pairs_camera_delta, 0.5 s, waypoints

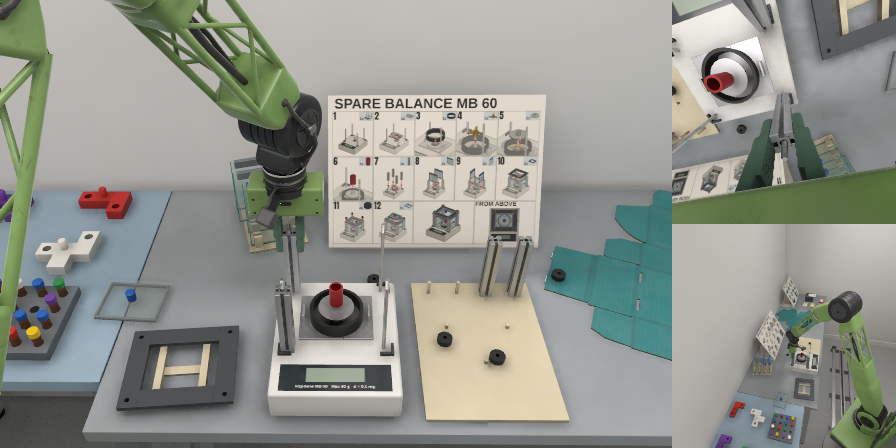R -74 41 982, 1 77 64, -100 0 2, 22. Base. Camera 814, -1 -77 -64

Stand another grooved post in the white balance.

position x=+0 y=+2 z=+2 grip=+10
